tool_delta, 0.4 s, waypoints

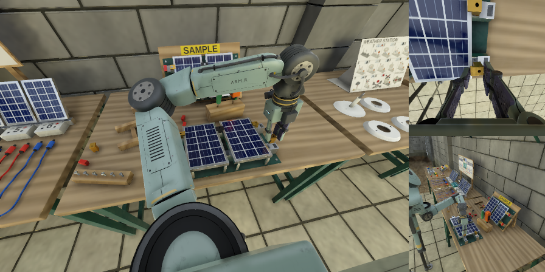R 251 370 331, 17 99 0, 96 -16 21, 26. Base. Head -11 49. Camera 1340, 0 75 66, 100 0 0

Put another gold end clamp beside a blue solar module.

R500499509500500502490 B500500500
